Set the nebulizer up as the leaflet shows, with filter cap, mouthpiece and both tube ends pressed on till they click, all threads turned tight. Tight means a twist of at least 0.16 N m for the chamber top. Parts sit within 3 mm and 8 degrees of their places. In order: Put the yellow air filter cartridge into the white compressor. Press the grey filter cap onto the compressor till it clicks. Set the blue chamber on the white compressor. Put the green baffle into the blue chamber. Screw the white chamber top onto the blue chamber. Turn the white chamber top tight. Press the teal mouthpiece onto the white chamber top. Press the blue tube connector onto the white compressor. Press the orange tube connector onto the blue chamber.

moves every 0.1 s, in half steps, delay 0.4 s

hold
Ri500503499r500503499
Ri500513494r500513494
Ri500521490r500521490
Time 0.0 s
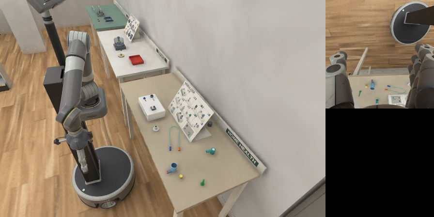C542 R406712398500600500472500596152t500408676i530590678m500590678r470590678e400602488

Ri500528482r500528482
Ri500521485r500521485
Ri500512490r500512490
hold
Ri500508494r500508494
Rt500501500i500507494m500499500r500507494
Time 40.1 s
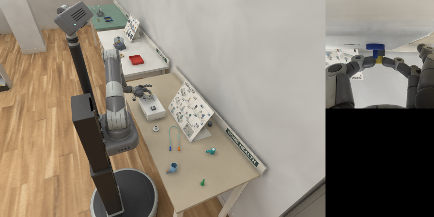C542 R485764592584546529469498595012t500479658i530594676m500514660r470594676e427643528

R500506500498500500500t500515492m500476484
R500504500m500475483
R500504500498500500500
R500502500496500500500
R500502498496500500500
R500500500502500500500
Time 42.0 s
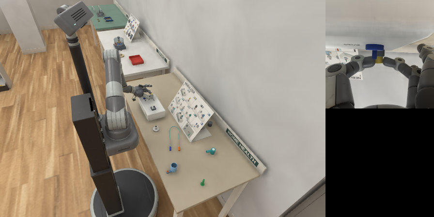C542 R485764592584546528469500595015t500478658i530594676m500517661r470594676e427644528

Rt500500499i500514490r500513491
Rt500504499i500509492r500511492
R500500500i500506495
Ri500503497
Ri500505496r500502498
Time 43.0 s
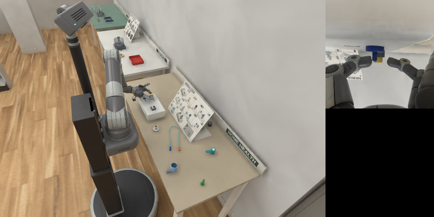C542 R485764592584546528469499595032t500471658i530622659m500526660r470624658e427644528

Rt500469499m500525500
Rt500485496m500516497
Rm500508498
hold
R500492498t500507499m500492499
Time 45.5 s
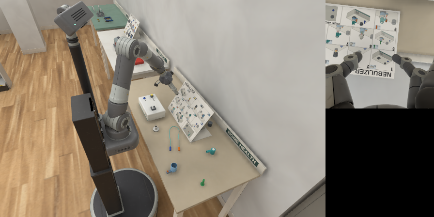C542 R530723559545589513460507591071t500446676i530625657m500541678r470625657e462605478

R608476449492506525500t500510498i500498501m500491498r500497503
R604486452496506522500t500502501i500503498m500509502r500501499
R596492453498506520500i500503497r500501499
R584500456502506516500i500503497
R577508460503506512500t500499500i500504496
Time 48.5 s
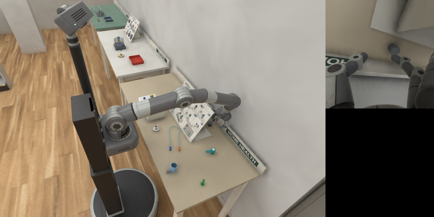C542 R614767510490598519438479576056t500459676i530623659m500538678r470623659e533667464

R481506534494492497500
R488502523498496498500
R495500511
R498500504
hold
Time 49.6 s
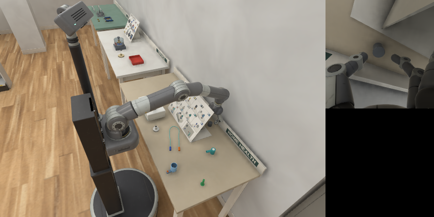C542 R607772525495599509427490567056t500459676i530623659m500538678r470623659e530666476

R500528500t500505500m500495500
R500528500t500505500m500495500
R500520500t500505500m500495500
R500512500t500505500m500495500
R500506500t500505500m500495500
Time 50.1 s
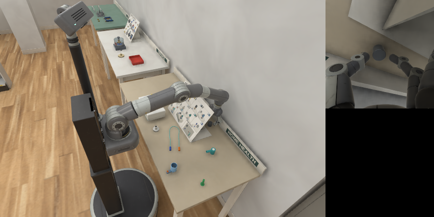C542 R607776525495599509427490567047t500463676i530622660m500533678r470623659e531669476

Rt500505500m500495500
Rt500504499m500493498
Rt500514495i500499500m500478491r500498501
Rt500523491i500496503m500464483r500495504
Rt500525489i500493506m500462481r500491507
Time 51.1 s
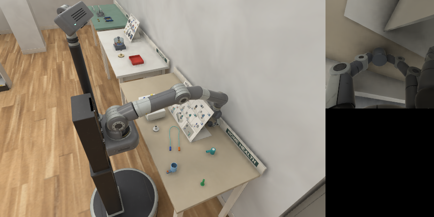C542 R607782525495599509427490567028t500472675i530614666m500524677r470615665e531672476

R516460462506502503500
R516462460508502503500
R516464462507504505500i500499500r500505497
R517466464507506505500
R515466466507506505500i500498501
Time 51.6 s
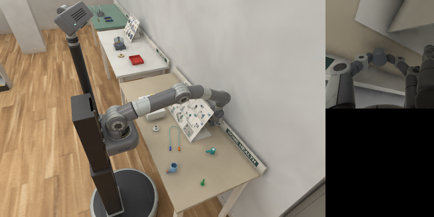C542 R609775520494599510427489568028t500473675i530608671m500524677r470603673e531668473

R513462467505508506500i500495503
R510456475503510506500i500494503
R506450481503512506500
R499446492502514504500
R492446503500514504500i500496502
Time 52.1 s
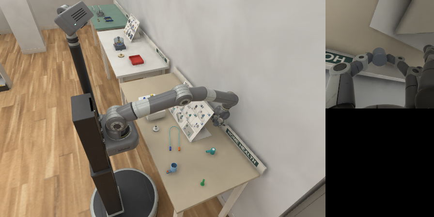C542 R613765510491598517431481570028t500473675i530606671m500524677r470607671e533665464

R489444511498514502500
R486444519498514500500
R482440522498512500500
R480440524498512500500
R480444526498512500500
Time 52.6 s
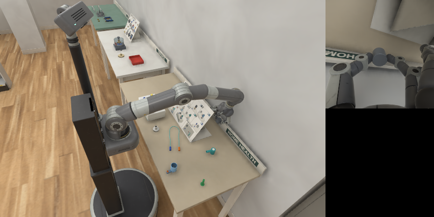C542 R614751506489597521440477577028t500473675i530600674m500524677r470608670e531659461

R478446526496510498500
R475448529496510498500
R471448529498512498500
R469448531496510498500
R467448533496510498500
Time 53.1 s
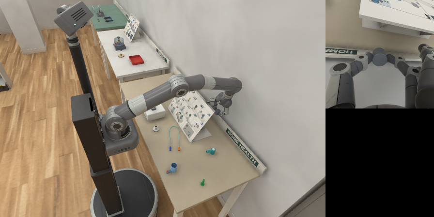C542 R609735512492598520451478584028t500473675i530597676m500524677r470608670e525647463

R459450538496510498500
R450450541496510498500
R446456541494508501500
R446464539494506501500
R444472540494506501500
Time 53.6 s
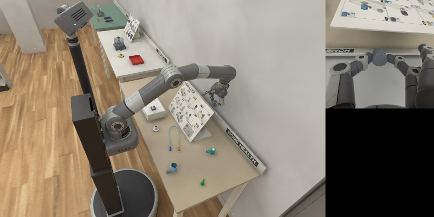C542 R601720521496598517460483590028t500473675i530597676m500524677r470608670e516635467

R436476540496506498500
R428484543496504498500
R422490546494504501500
R422498548494502501500
R420506548496502500500
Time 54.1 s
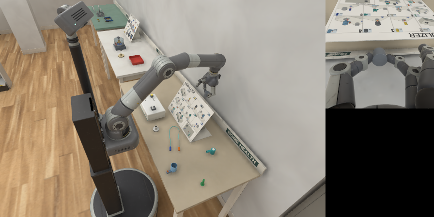C542 R587709532498599513467488593028t500473675i530597676m500524677r470608670e505625472

R414514548496502500500
R409520553496502498500
R407530555
R405538555498500498500
R405542555
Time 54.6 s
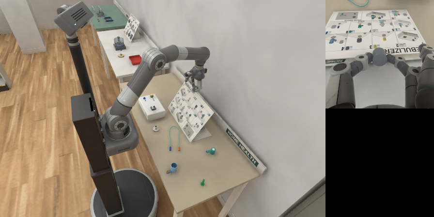C542 R565708545500600508470492595028t500473675i530597676m500524677r470608670e492617476

R407544555
R407548553500500500500
R409550553500500498500
R409550553
R409552553500498500500
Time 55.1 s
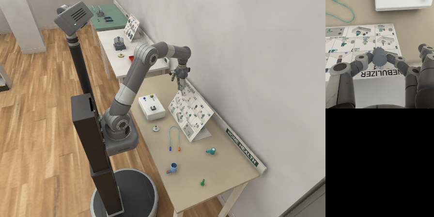C542 R539717560502600505471495596028t500473675i530597676m500524677r470608670e483613482

R408552551502498502500
R408550551504498502500
R412546547504498504500
R418544544504498504500
R431544537504498504500e481516534
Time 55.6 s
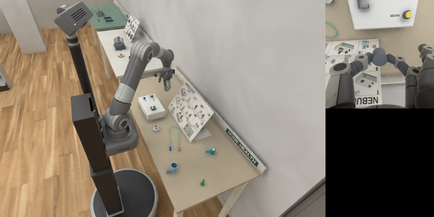C542 R513731575503600505471496596028t500473675i530597676m500524677r470608670e477616492

R447542529504496504500
R467542517504498502500
R485540508
R494530501
R498518500
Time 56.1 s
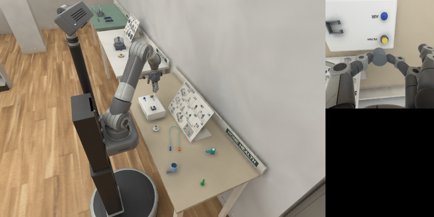C542 R490744588500600507469493595028t500473675i530597676m500524677r470608670e472621502

hold
hold
hold
R500500498
hold
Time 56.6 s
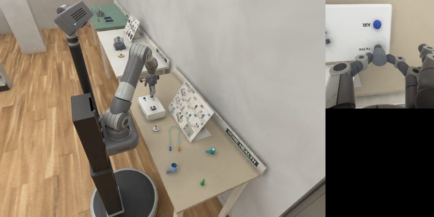C542 R485754591499600509469491595028t500473675i530597676m500524677r470608670e472625507

R500508500
R500516500500500498500
R500520500
R500518500
R502514498
R502510498
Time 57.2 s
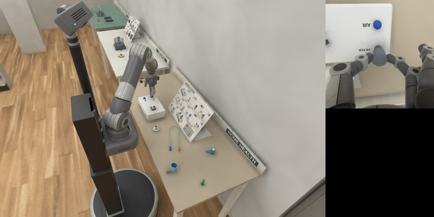C542 R485755591500600509469491595028t500473675i530597676m500524677r470608670e472625508

R500508498
R500508500
R500510500
R500508500
R500508500
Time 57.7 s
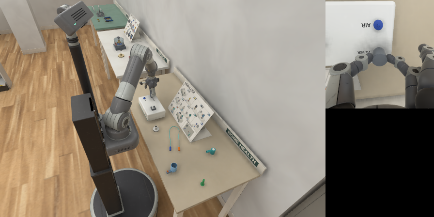C542 R485759591500600509469492595028t500473675i530597676m500524677r470608670e473627510

R500510500
R500512500
R500516498
R500516498
R500516498498500500500
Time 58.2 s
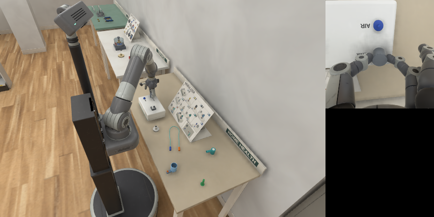C542 R485762591500600509469492595028t500473675i530597676m500524677r470608670e473628511

hold
hold
R502510498t500513496i500499500m500480493
R502506498t500501500i500499500m500499500
Rt500498500i500501500m500501500
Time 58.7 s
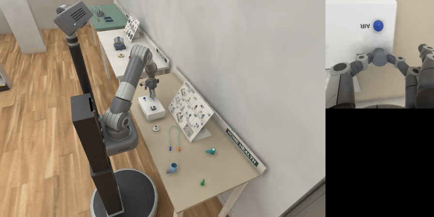C542 R485762591501600509469492595028t500473675i530597676m500524677r470608670e473629511

R500506500t500497500i500501500m500502500
R500506500t500496500m500502500
Rt500493500i500507496m500506500r500505497
Rt500492500i500515491m500507500r500507495
Rt500495500i500516490
R500496500t500496501i500516489m500505501r500511491
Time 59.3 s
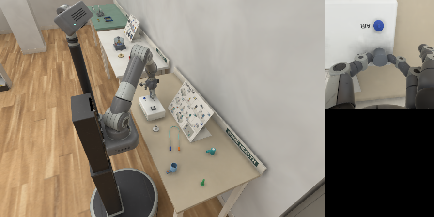C542 R485763591500600509469492595033t500471675i530598676m500527677r470608670e473629511

R500484500t500491501i500514489m500509501r500509492
R502466496i500511491r500509492
R507442485r500509492
R515426468500504500500i500504497r500507494
R530436437500508500500r500506494
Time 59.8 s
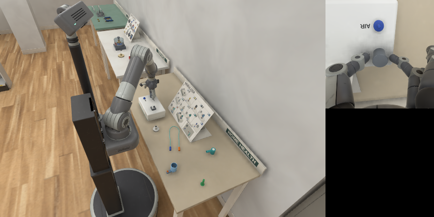C542 R485763591500600508469492595047t500464675i530613666m500534678r470615666e473629511

R545460405498510500500r500503497
R554482390498510502500r500505496
R556494388498510502500r500503497
R553500386496512500500
R553500386496512500500r500505496
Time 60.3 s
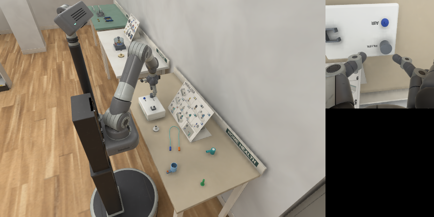C542 R489748583501600509471492595063t500456676i530625657m500542678r470620661e472619500

R554500388498512500500r500503497
R556500388498512502500
R553500386496512502500r500505496
R551500387496512500500r500503497
R545500383498512500500
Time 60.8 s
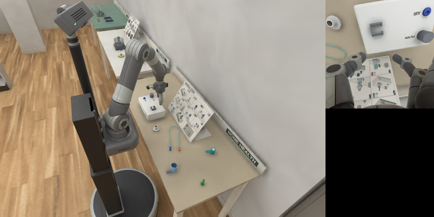C542 R504746552501600508482492598063t500455676i530625657m500542678r470619662e473609481

R539500380498512500500r500505496
R529500379498512500500r500503497
R521500379498512500500r500503497
R512500376496512500500r500505496
R508500375496512500500r500503497
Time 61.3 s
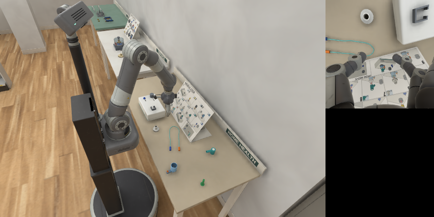C542 R518746520501600507493493600063t500455676i530625657m500542678r470619662e472604466

R506500375498512500500r500503497
R504500375498512502500r500505496
R504500375496512502500r500503497
R506502375496510500500r500503497
R506502377498510500500r500505496
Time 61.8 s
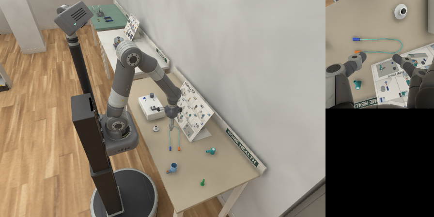C542 R523746488502600506503494600063t500455676i530625657m500542678r470619662e466600454

R506504377498512500500r500505496
R507516385496512500500r500505496
R506530399496510502500r500505496
R507546423r500503497
R507556445498504500500
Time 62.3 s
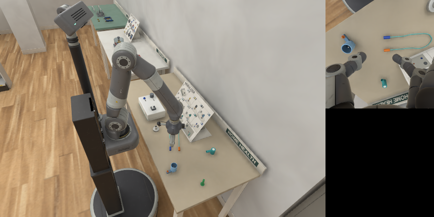C542 R524746450501600506515494599063t500455676i530625657m500542678r470617663e463599446

R505554465r500503497
R504546482r500504496
R505534491
R503522494
hold
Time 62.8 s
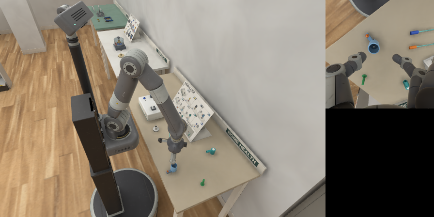C542 R526756425501600505523495597063t500455676i530625657m500542678r470622660e475603438

R498502500r500503497
hold
hold
R502508500t500505500m500495500
R502518500
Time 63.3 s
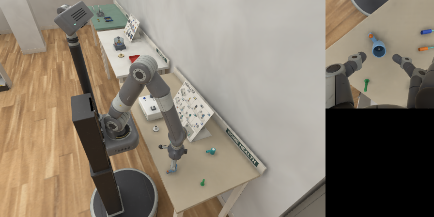C542 R527764422501600505523495597063t500455676i530625657m500542678r470622660e484607435

R500528500t500505500m500495500
R500534500t500506500m500494500
R500534500t500506500m500494500
R500530502t500506500m500494500
R500522500498500498500t500506500m500494500
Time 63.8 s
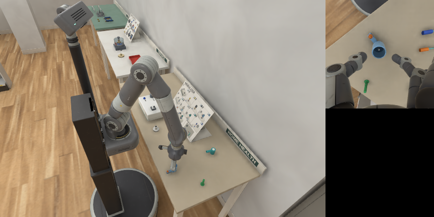C542 R527766422501600505523495597058t500458676i530625657m500539678r470621660e486608434

R500514500t500506500m500494500
R498506500500500500500t500506500m500494500
Rt500501499m500499499
Rt500507498i500498502m500488496r500502498
Rt500514495i500495505m500477491r500499501
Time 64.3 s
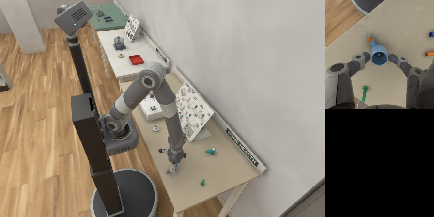C542 R527774422501600504523496597043t500465676i530625657m500531678r470621660e493613431

Rt500520493i500492506m500469488r500495504
R500500500i500492507m500471489r500493506
R500498500i500492506r500492506
R500484500i500492506r500493505e487490515
R500464500i500492506r500495504
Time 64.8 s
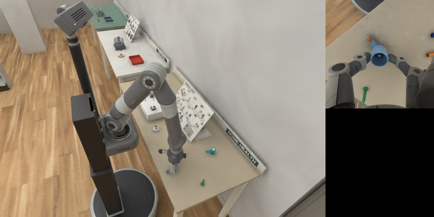C542 R527775422501600504523496597036t500468676i530623658m500528678r470620661e494613431

R500434504i500492505
R499408508500502500500i500493504
R499396532500510500500i500497502
R498400560500520502500i500495502r500499500
R497430593500532502500
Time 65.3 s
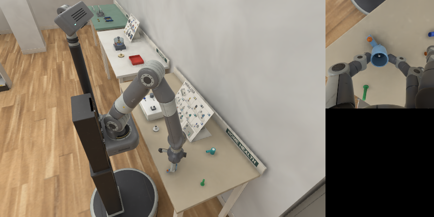C542 R527771422501600504523496597035t500469675i530611668m500527677r470608670e490611433

R497462617500540502500i500497502r500498501
R498484625500542502500i500495502r500495503
R498494627500542502500r500494504
R496498625502542500500i500498501r500495503
R496498625502542500500i500497501
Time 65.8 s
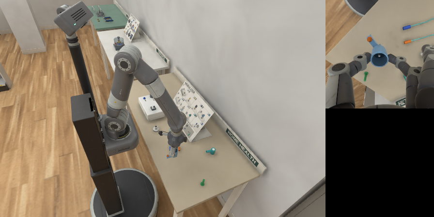C542 R526747435503600504538496593035t500469675i530602673m500527677r470607671e465600444

R490496626502542500500
R484496624502542500500
R471496621502542500500
R461498620502544500500
R449496619504546500500
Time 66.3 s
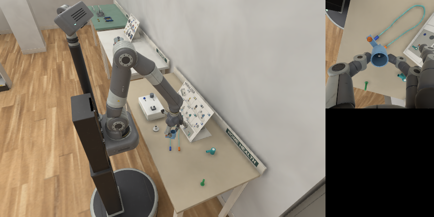C542 R526744469503600502572497570035t500469675i530598675m500527677r470601674e462599452

R439496614504544500500
R434496613502544500500
R432498611502544500500
R434498609502542500500
R440498602502540500500
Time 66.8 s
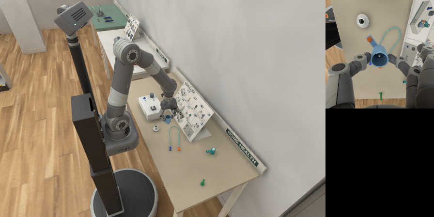C542 R518744500504600500592496538035t500469675i530595676m500527677r470601674e463600462

R446502590502536502500
R453506577502530502500
R464510562502522500500
R474518547502516500500
R485522528502510500500
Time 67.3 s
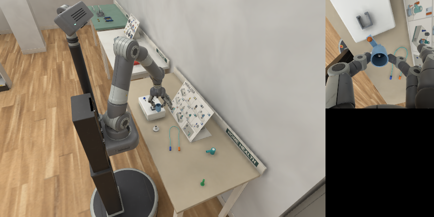C542 R498743534505600499600495493035t500469675i530595676m500527677r470601674e461603475

R493520513
R498512504
hold
hold
hold
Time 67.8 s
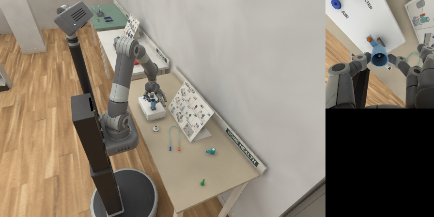C542 R489747550504600498596495473035t500469675i530595676m500527677r470601674e460608487

R500502500500498502500
R502508500
R504512500500498502500
R502510500
R500508500
R500510500
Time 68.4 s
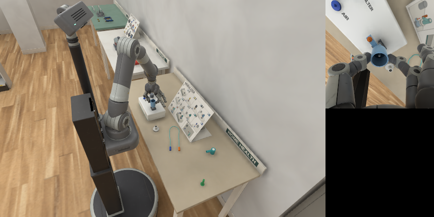C542 R489748551504600499596496473035t500469675i530595676m500527677r470601674e461608488

R500512498
R500512498
R500510500
R500510500
R500510500
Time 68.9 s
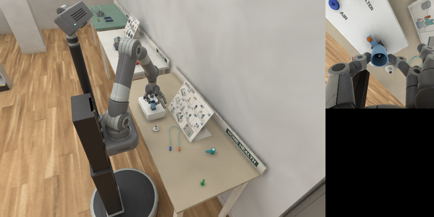C542 R490752551503600499597497474035t500469675i530595676m500527677r470601674e462610490

R500508500
R500504500
hold
R500500498500498500500
hold
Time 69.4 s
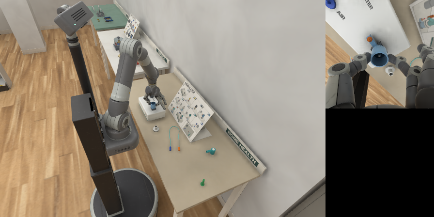C542 R490755551503600499597497474035t500469675i530595676m500527677r470601674e463611492

R500500500
Rt500513496m500481494
R500502500t500503499m500495499
Rt500499500m500501500
Rt500497500m500502500
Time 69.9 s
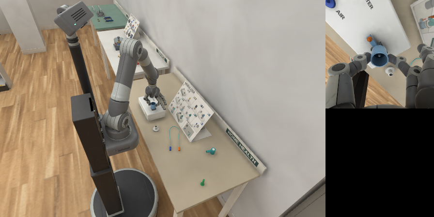C542 R490755551503600499597497475035t500469675i530595676m500527677r470601674e463611492

Rt500496500m500503500
Rt500495500i500504498m500505500r500503498
Rt500493500i500515492m500508500r500513492
Rt500495500i500520489m500506500r500514491
Ri500520488r500513491
R500496500t500504500i500518487m500496500r500513489
R500482500t500509500
R503466492t500500501m500499500
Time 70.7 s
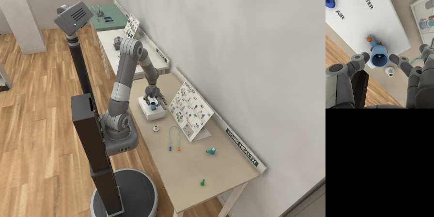C542 R489756551503600499597497475050t500462675i530603672m500535678r470608670e464611492

R515452470t500505499i500501499m500491498r500505495
R531454443t500504500i500501499m500496500r500506495
R546474415
R557496398500498500500m500498501
R560510392t500506499i500498501m500490498r500502498
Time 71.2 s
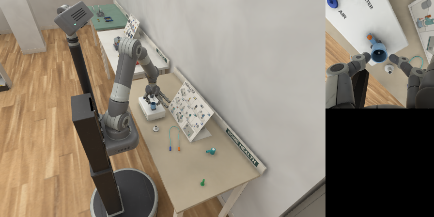C542 R490751549503600499597497475045t500465676i530624658m500534678r470619662e462609489

R558514390498498500500t500500501i500499500m500500501r500501499
R558514392t500504499i500499500m500495499
R558514392t500499501i500502498m500504502r500504497
R558514392500498498500i500502499
R558514392m500503501r500502498
